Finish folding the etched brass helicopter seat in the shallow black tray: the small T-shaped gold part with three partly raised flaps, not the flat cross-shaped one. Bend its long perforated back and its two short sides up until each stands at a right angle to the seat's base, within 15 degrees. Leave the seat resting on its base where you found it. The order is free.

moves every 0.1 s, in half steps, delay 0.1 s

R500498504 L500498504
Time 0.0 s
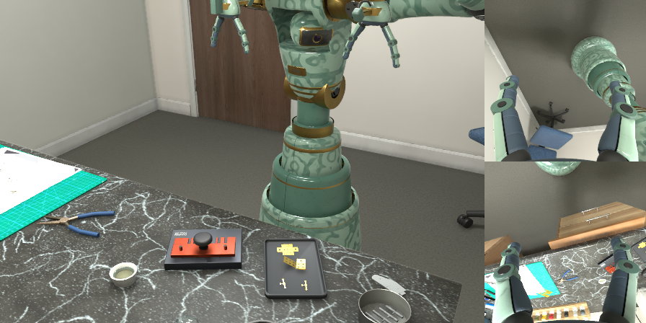C526 R490550484500600500571500430083t500451596i500549597e455515536 L553549445501600500429500570083t500550596i500451597e610526463

R499502503 L499502503
R501512502e499530492 L501510502e497514497
R501524502e495552489 L501522502e496532495
R499534503e495562489 L499534503e495542493
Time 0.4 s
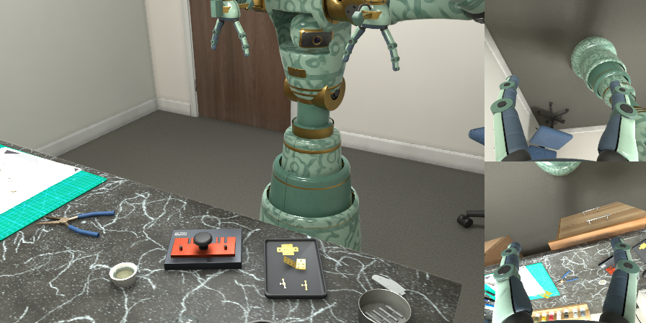C526 R490554483500600500571500430083t500450596i500549597e455521535 L553553445501600500429500570083t500550596i500451597e610530462

R499542503e495568489 L500542504e496548495
R500550504e495572489 L502550504e496552495
R502558504e493574490 L501556502e498554496
R501554502e495568489 L499552503e498550496
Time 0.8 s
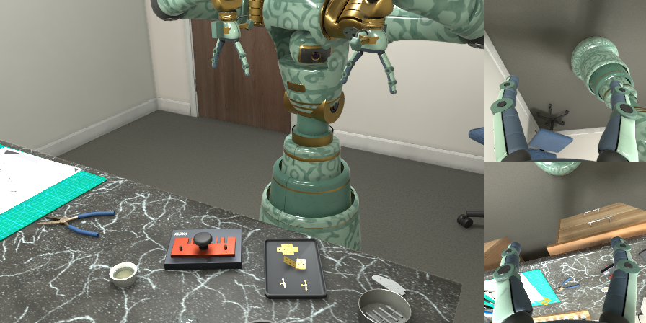C526 R490566483500600500571500430083t500450596i500549597e453537533 L553565445501600500429500571083t500550596i500451597e609542462

R499544503e496558491 L499544503e497546497
R500540504e496554491 L501540502e496544495
R502540504e496552491 L502538504e496542495
R501536502e496548491 L500536504e496540495
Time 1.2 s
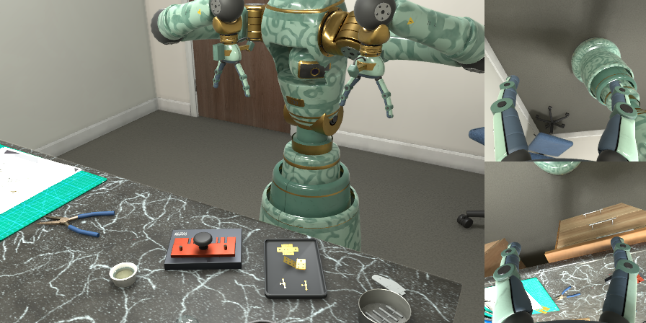C526 R490576483500600500571500430083t500450596i500549597e452549531 L553575445501600500429500570083t500550596i500451597e609553462

R499536503e496548491 L499536503e496538495
R499534503e497546493 L501534502e496538495
R502534504e496544491 L502534504e497538497
R502534504e496544491 L502534504e497536497
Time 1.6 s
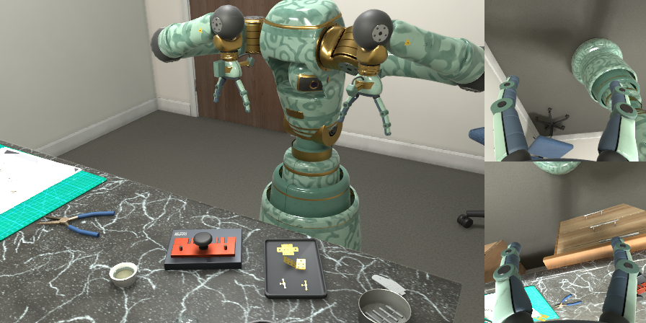C526 R490583483500600500571500430083t500450596i500549597e451559529 L553582445501600500429500570083t500550596i500451597e609562461

R499532503e496544491 L501532502e497534497
R499530503e496542491 L499530503e496532495
R502532504e496544491 L500530504e497532497
R502530504e498544490 L502530504e499532498
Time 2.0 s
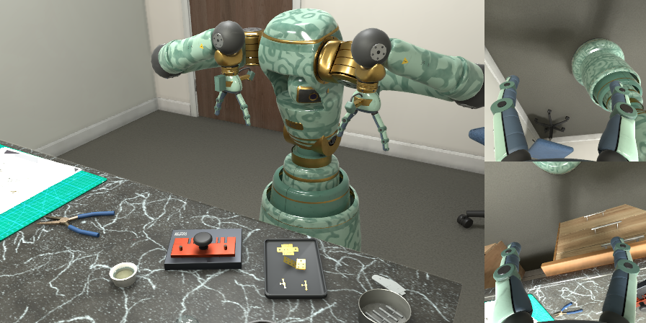C526 R490591484500600500571500430083t500450596i500549597e451569528 L553590445501600500429500571083t500550596i500451597e609570461

R502526504e498540490 L502528504e497530499
R502518504e498534490 L502518504e496526495
Re499522492 L502506504e496516495
Le497502497
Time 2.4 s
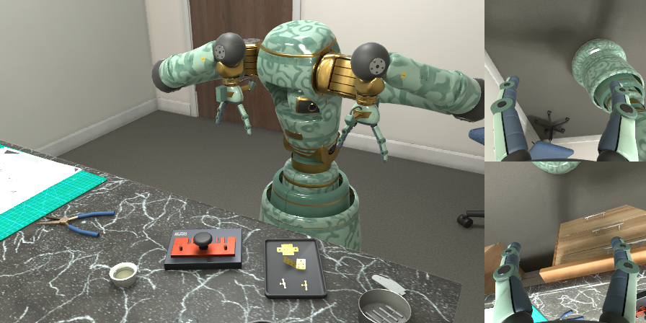C526 R490595484500600500571500430083t500450596i500549597e450576526 L553594445501600500429500571083t500550596i500451597e609575461

Le497496499
R499502503 L499500503e497498497
R499502503 Le497500497
Le497500497
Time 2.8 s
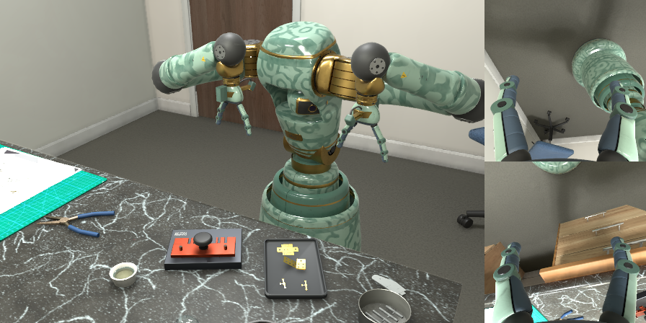C526 R490595484500600500571500430083t500450596i500549597e450576526 L553594445501600500429500571083t500550596i500451597e609575461

Le497498499
Le497498499
Le497500499
Le497500497
Le497500497
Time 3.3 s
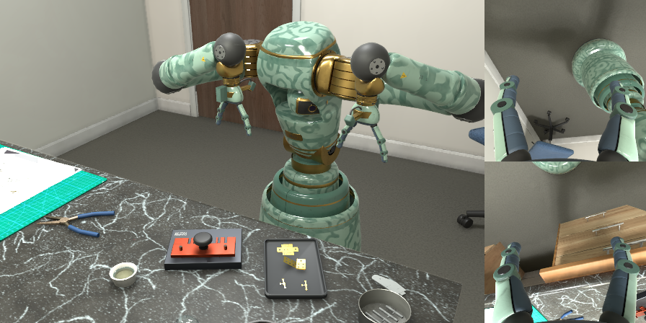C526 R490595484500600500571500430083t500450596i500549597e450576526 L553594445501600500429500571083t500550596i500451597e609575461

hold
hold
L497498499t500498500i500504500
L495498493498504501500t500488500i500512500
L491500484498508501500t500488500i500512500
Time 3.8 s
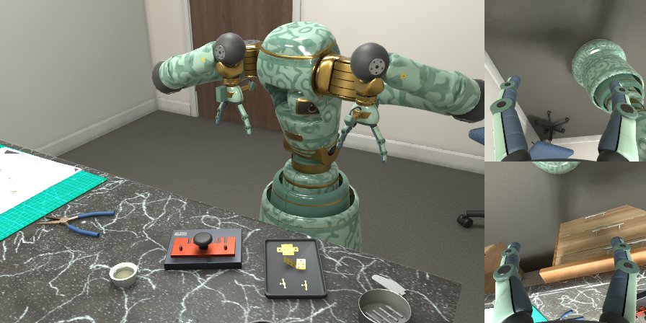C526 R490595484500600500571500430083t500450596i500549597e450576526 L552594444500600500430500571079t500545597i500456597e608575460

L485500476498510501500t500490500i500511500
L480500465497514499500t500493500i500511500
L474500457497518499500t500494500i500511500
L468500448496522502500t500495500i500511500
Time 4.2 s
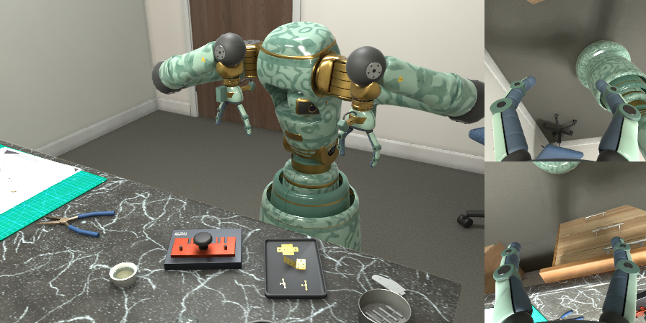C526 R490595484500600500571500430083t500450596i500549597e450576526 L548594436500600499438501578052t500533597i500470597e604574456

L466500443496524502500t500495500i500511500
L466500438496524502500t500493500i500512500
L465500437496524500500t500492500i500513500
L464500437496524500500t500492500i500511500
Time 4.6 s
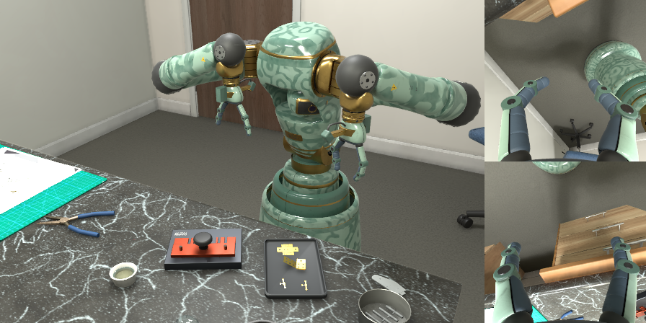C526 R490595484500600500571500430083t500450596i500549597e450576526 L540595422499600496454503589031t500526597i500483597e594573450

L464500437494524501500t500488499i500506499
L464500437494526501500t500487499i500504499
L464500437496526500500t500497499i500506498e440486478
L464500437496524500500t500496498i500511496
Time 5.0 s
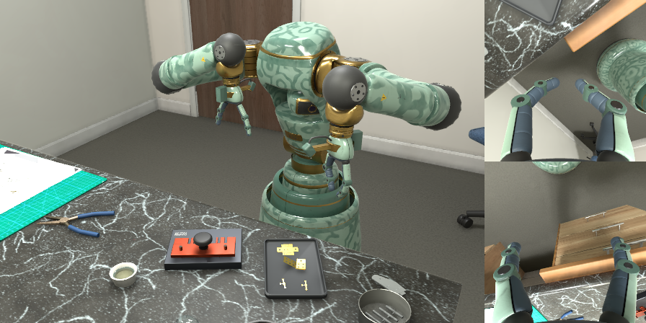C526 R490595484500600500571500430083t500450596i500549597e450576526 L532595407498600494472506596012t500513596i500491596e582571445

L464498439496524500500t500499500i500501500
L466500443496524500500t500494499i500504499
L469500446496524500500t500498501i500495502
L475500454496524500500t500500501i500499500
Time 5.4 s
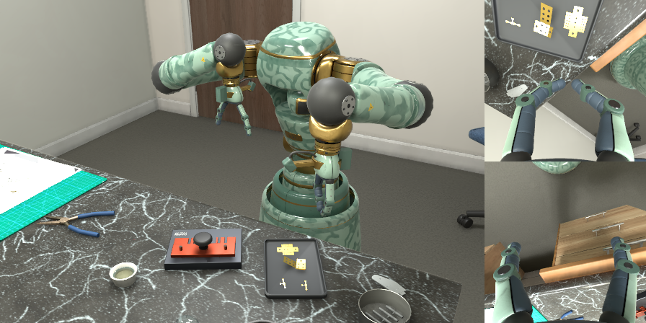C526 R490595484500600500571500430083t500450596i500549597e450576526 L525596393497600491490508599004t500510595i500495595e567569443

L479500463496524500500t500500501i500495501
L484500474497522499500i500497501
L489500485497520499500
L495498493497516499500
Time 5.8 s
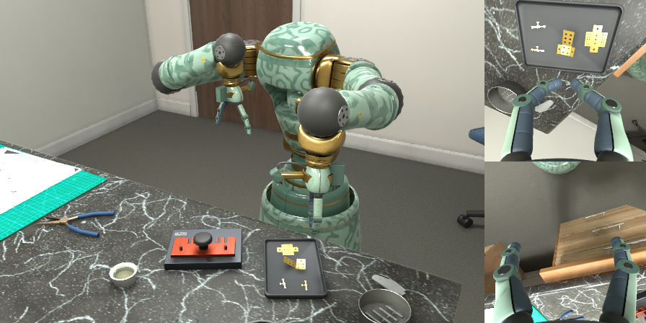C526 R490595484500600500571500430083t500450596i500549597e450576526 L521596386496599490507510599008t500510596i500491596e556567443

L500498500499512498500
L502498504499508498500
L501498506499506498500
hold
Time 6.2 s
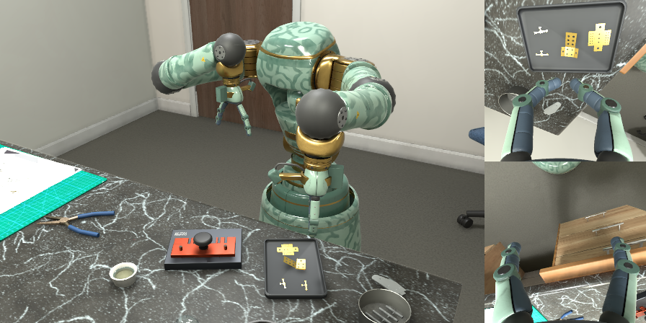C526 R490595484500600500571500430083t500450596i500549597e450576526 L521596385497599490514511598008t500510596i500491597e554567443

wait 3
L501498506
L502498510
hold
hold
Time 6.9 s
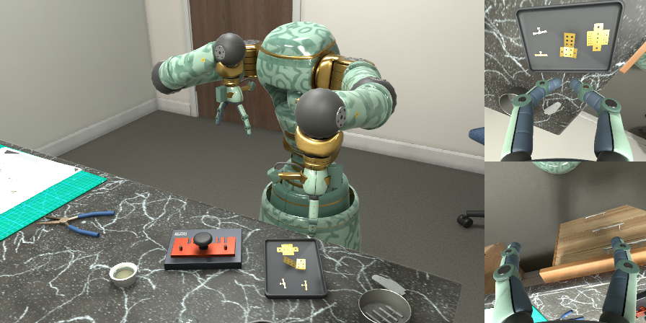C526 R490595484500600500571500430083t500450596i500549597e450576526 L521596386497599490514511598008t500510596i500491597e556567443

hold
L498498505498518501500t500508500i500491500
L493500505497542499500
L489508505496570495500
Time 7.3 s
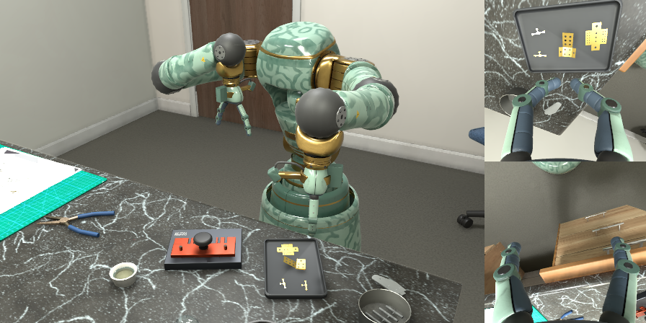C526 R490595484500600500571500430083t500450596i500549597e450576526 L520596386495599490524511596016t500514596i500487597e556568443

L483516505495594493500
L483522505493606494500t500501500
L483526505491608495500
L483526505490608493500e485508500
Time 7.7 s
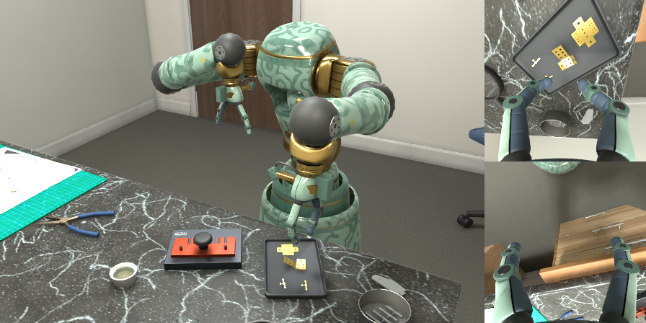C526 R490595484500600500571500430083t500450596i500549597e450576526 L517600386492599490582512556025t500518596i500482597e554570443

L483526505490604493500
L486522504492580497500
L492518506495552498500
L498510505497528497500
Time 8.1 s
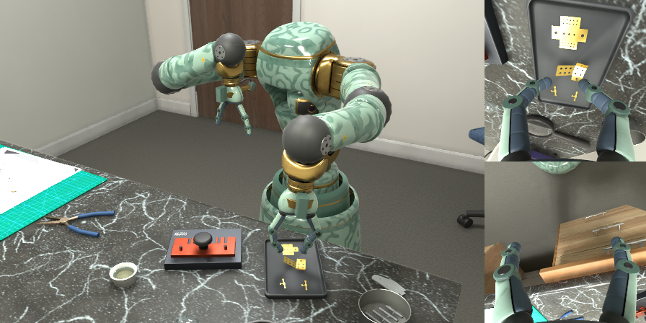C526 R490595484500600500571500430083t500450596i500549597e450576526 L513606386489599491599510491025t500518596i500482597e553572443

hold
hold
hold
L501504506
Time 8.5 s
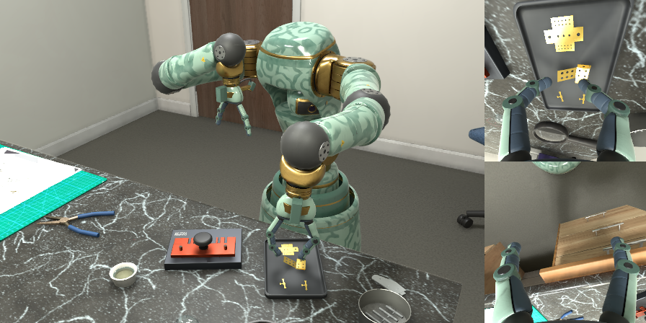C526 R490595484500600500571500430083t500450596i500549597e450576526 L513607386489599491598509483025t500518596i500482597e553573443

L501512506502500499500
L502512505
L502508505
L502504505
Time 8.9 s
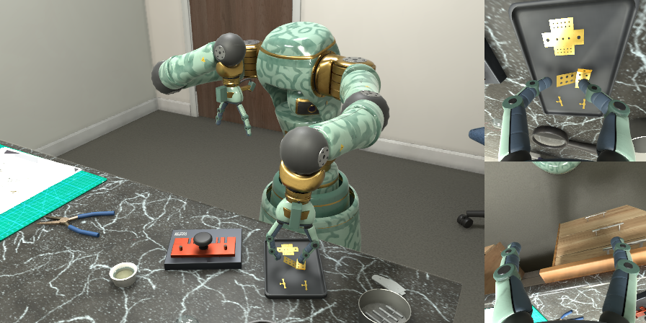C526 R490595484500600500571500430083t500450596i500549597e450576526 L513610386490599492598509483025t500518596i500482597e553574443

L501502506
L501502506
hold
L502502504
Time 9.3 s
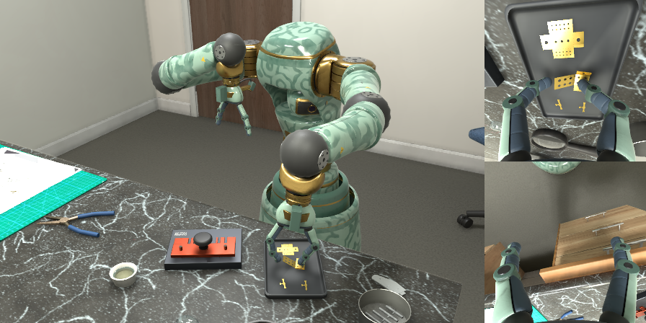C526 R490595484500600500571500430083t500450596i500549597e450576526 L513611386490599491598509484024t500517596i500482597e553574443

hold
Lt500502501
hold
Li500505500
Li500508498
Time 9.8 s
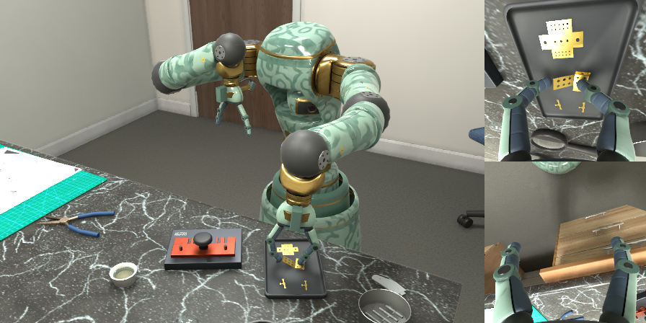C526 R490595484500600500571500430083t500450596i500549597e450576526 L513611386490599491598509484022t500517596i500484597e553574443

Li500508498
Li500508498
Li500508497
Li500507497
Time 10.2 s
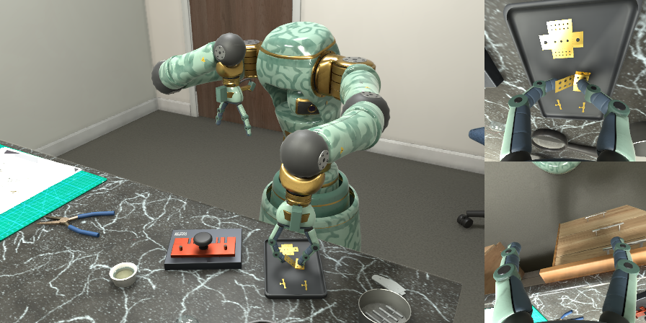C526 R490595484500600500571500430083t500450596i500549597e450576526 L513611386490599491598509484015t500517596i500491595e553574443

Lt500501501i500507497
Li500507497
Li500507497
Li500506497
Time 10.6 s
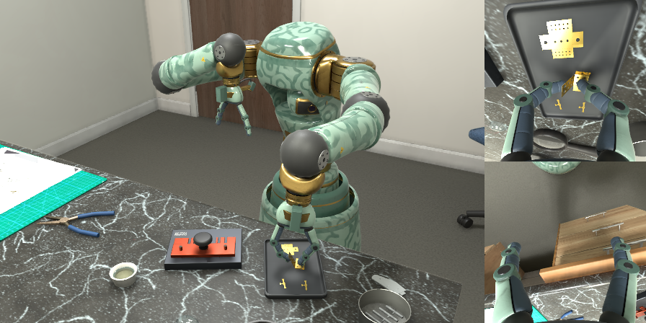C526 R490595484500600500571500430083t500450596i500549597e450576526 L513611386490599491598509484008t500517596i500498592e553574443

Li500505498
Lt500501500i500505499
hold
hold
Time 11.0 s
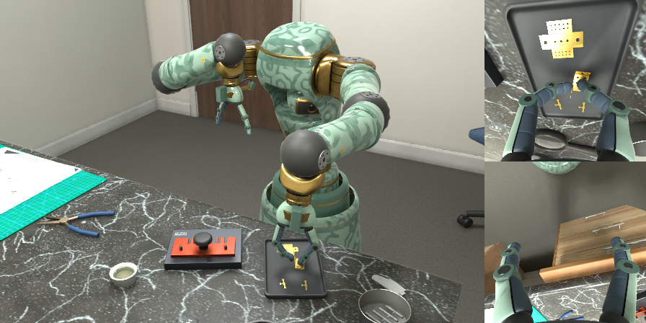C526 R490595484500600500571500430083t500450596i500549597e450576526 L513611386490599491598509484003t500517596i500503591e553574443

Li500503500
Li500502500
Li500501500
Li500499500
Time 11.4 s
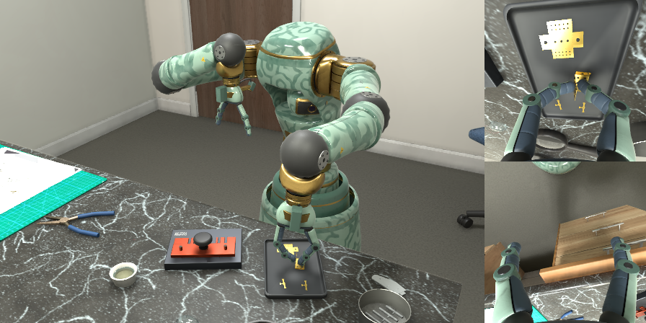C526 R490595484500600500571500430083t500450596i500549597e450576526 L513611386490599491598509484002t500517596i500504591e553574443

hold
L502498504
L502494504t500501500
L501492506t500504500i500498500
L502492505t500505500i500487503
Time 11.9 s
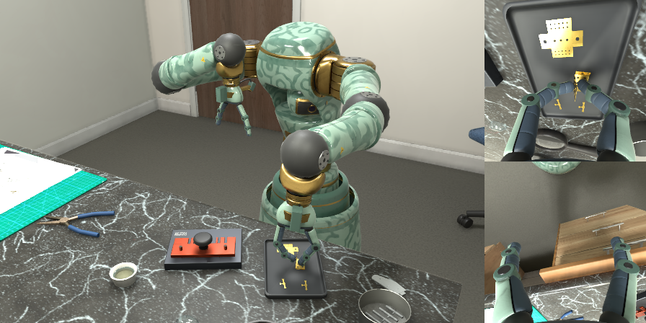C526 R490595484500600500571500430083t500450596i500549597e450576526 L513610386490599492598509483004t500518596i500503591e553574443

L504492505t500501500i500483504
L504494505t500498500i500484504
L504496505499500498500t500497501i500489503
L506498504
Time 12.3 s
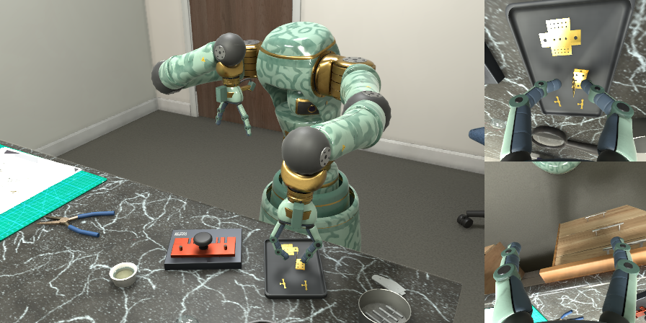C526 R490595484500600500571500430083t500450596i500549597e450576526 L514609386490599492598509484021t500519596i500487595e553573443

L506498504498502496500
L506498504i500498501
L506498504
L506498504499500498500i500499500
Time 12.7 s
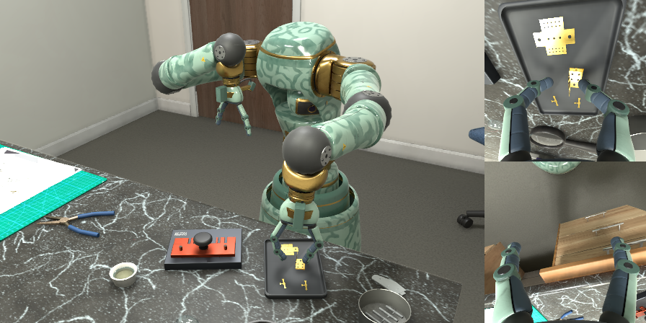C526 R490595484500600500571500430083t500450596i500549597e450576526 L515609386492599491598507483024t500518597i500483597e554573443

hold
hold
hold
L501498506500498500500t500494500i500505500
hold
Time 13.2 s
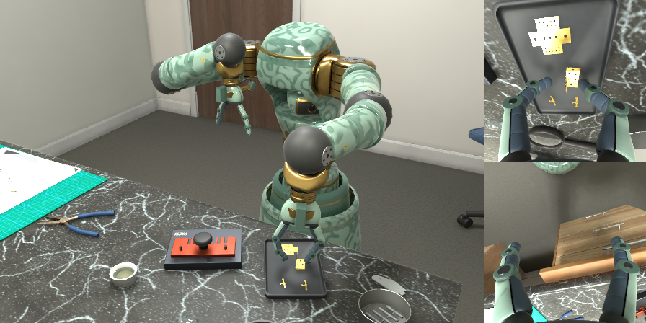C526 R490595484500600500571500430083t500450596i500549597e450576526 L515609386493599491598506483023t500517597i500483597e554573443

L502498505t500494500i500505500
Lt500494500i500505500
Lt500494500i500505500
Lt500494500i500505500
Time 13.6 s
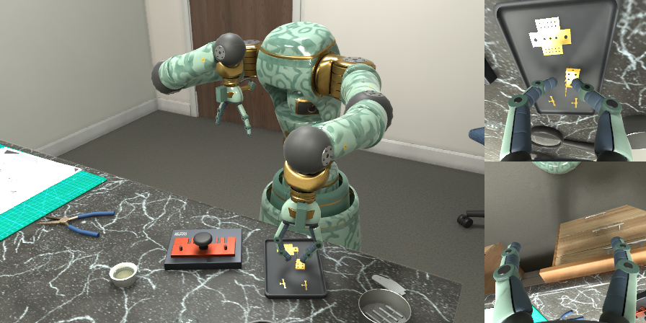C526 R490595484500600500571500430083t500450596i500549597e450576526 L515609386493599491598506483010t500509597i500489597e554573443

Lt500494500i500505500
Lt500495500i500505500
Li500505500
hold
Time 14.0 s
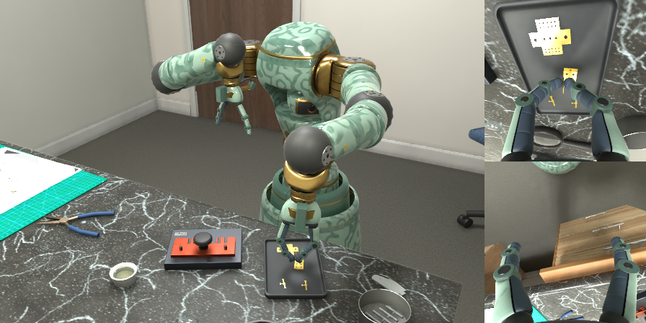C526 R490595484500600500571500430083t500450596i500549597e450576526 L515609386493599491598506483000t500503597i500493597e554573443

Lt500494497i500508496
Lt500489493i500515491
Lt500485490i500520487
Lt500487491i500519488
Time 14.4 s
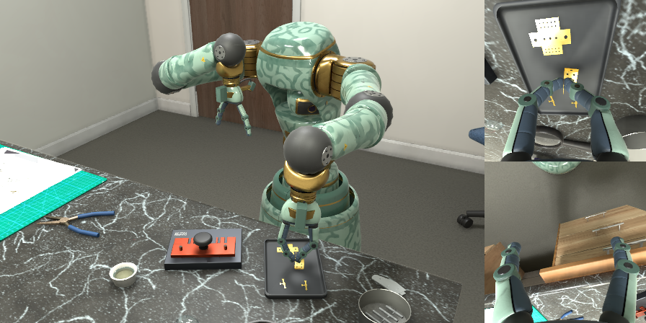C526 R490595484500600500571500430083t500450596i500549597e450576526 L515609386493599491598506483000t500502596i500495597e554573443

L502498505500498500500t500487492
L502494505500496500500
L500492504500490500500
L501494506500474500500
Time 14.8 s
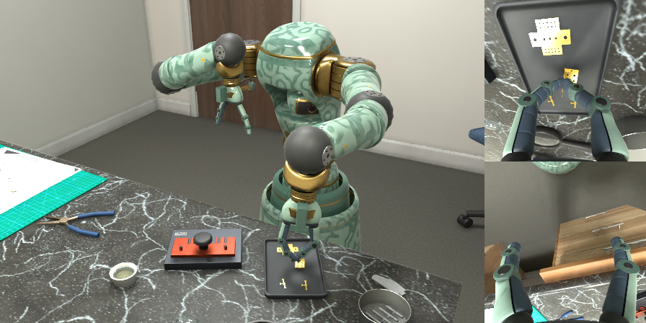C526 R490595484500600500571500430083t500450596i500549597e450576526 L515609386493599491599506486000t500501596i500495596e554573443

L501494508500456500500
L503496507500440500500
L502498505500434500500
L502500505500434500500
